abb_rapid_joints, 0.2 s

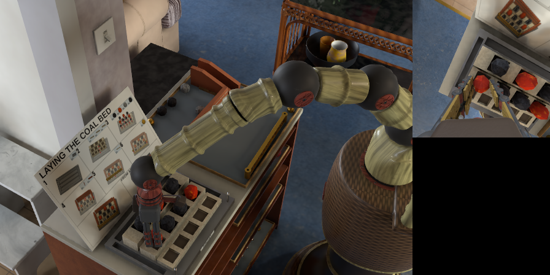R joints -32 42 21 61 0 55 16, 654 395 87, 0 0 -100, 27 -96 0, 40. Torso joints 219. Base. Camera 297 1135 1369, 18 -65 -73, -96 -28 1
MoveAbsJ [-32.3,41.9,21.4,61.2,0.1,55.3,16.4], vmax, fine, tool0;
g_MoveTo 40.5;
Set_torso [219.1];
Set_base [0.0,0.0,0.0];

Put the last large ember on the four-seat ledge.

MoveAbsJ [-32.3,42.3,21.7,61.1,0.1,54.7,16.4], vmax, fine, tool0;
g_MoveTo 31.2;
Set_base [0.1,0.0,0.0];
